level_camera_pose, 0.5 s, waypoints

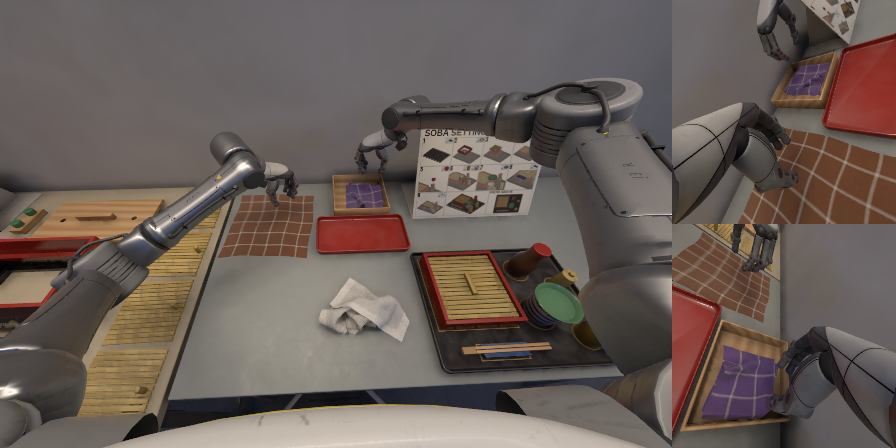R 124 499 662, 13 99 6, -91 9 40, 42, tips 14 22 134, 25 80 135, 7 80 135, -11 80 131. L -166 519 538, -4 100 -2, -64 -4 -77, 41, tips 14 -22 135, 25 -80 136, 7 -80 136, -11 -80 131. Base. Head -3 50. Camera 1452, 0 77 64, 100 0 0
R531625416513599506409509540042t500500500i500500500m500500500r500500500 L459630384496600498436496423041t500500500i500500500m500500500r500500500 B500500500 E500500

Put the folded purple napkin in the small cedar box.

R529624412502600500421501562042m500499500r500499500 L422641381500600501485501401042
